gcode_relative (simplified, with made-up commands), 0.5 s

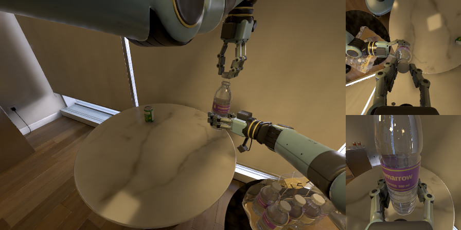R 655 84 1038, 47 86 -17, 88 -48 -1, 52. L 641 70 1213, -1 0 -100, 43 90 0, 30. Head 25 33. Camera 152 38 1351, 76 35 -55, 42 -91 0

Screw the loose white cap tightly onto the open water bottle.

T1 G91 G1 X0.1 Y-0.2 Z0.0 A-0.1 B0.1 C0.0 S46.2
T2 G91 G1 X3.2 Y-3.3 Z-6.5 A0.0 B0.0 C0.0 S19.5
